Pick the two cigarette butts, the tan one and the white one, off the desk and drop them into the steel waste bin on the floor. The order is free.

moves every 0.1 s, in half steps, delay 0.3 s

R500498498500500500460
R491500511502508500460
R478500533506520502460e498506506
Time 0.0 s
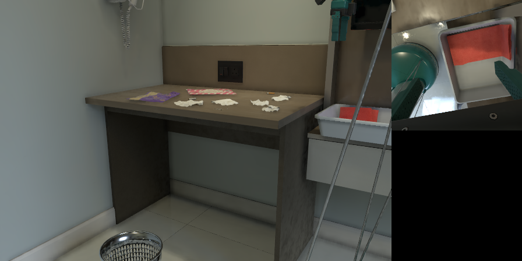C514 R628501563500600500557500582110e585443530

R462500559510532503500e499514510
R451502577512544503460
R442504592516552505478e501524516
R434504604518558507500e501534520
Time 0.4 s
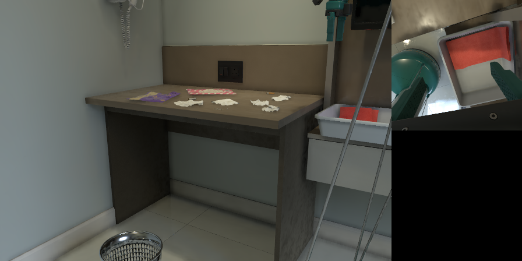C514 R623501570499600503568498574076e585445531

R433502610520560507500
R433500610520560507500
R433500610520562507500
R433500610520562507500
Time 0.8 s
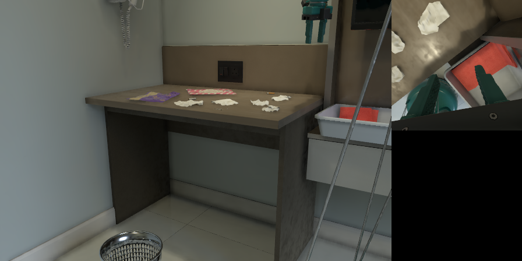C514 R610503592500599514592494540054e584449536

R437498606520558505500
R440498598520554505500
R445498586518548507500
R455498575516542507500
